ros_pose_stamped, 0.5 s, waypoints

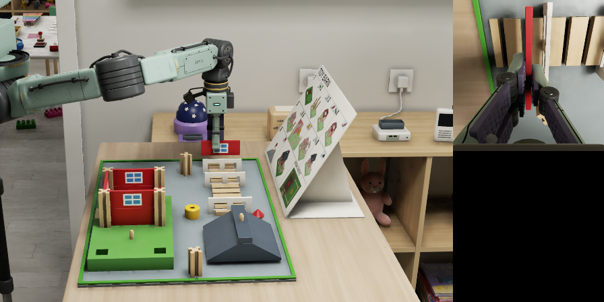R 717 199 87, 1 0 -100, 18 -98 0, 5. Base. Camera 971 -1671 815, -11 92 -37, 99 13 2
pose: {position: {x: 0.7173, y: 0.1987, z: 0.0872}, orientation: {x: -0.996, y: -0.091, z: -0.003, w: 0.001}}
gripper: {position: 0.0051}
base: {forward: 0.0000, left: 0.0000, turn_left: 0.000}

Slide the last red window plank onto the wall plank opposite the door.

pose: {position: {x: 0.6862, y: 0.0803, z: 0.1439}, orientation: {x: -0.981, y: 0.192, z: -0.002, w: 0.003}}
gripper: {position: 0.0000}
base: {forward: -0.0003, left: 0.0002, turn_left: 0.000}
